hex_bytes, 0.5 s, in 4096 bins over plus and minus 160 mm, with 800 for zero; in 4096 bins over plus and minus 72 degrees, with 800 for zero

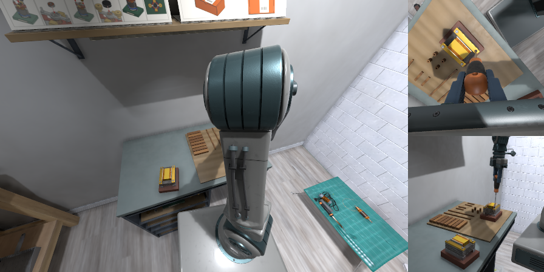R 177 482 458, 1 100 1, -36 1 -93, 31. Base. Camera 749, 0 73 68, 100 0 0

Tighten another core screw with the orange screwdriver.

7FB80C80180180CB3BCE2800800800
